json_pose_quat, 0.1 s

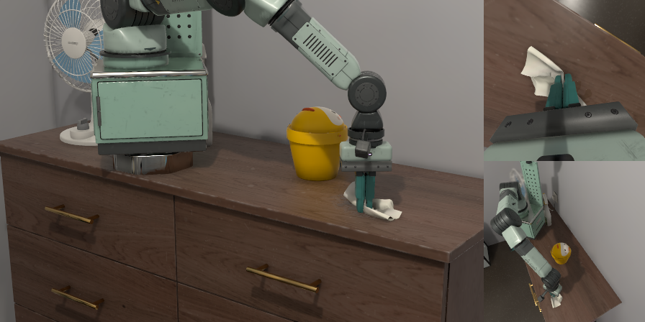R 411 406 14, 3 0 -100, -14 -99 0, 6. Camera 1851 2 511, -96 11 -27, 12 99 -1
{"arm": {"position": [0.411, 0.406, 0.014], "rotation": [0.001, -0.997, 0.072, -0.016], "gripper": 0.006}}

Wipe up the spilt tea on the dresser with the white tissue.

{"arm": {"position": [0.402, 0.396, 0.011], "rotation": [-0.001, -0.997, 0.073, -0.019], "gripper": 0.002}}
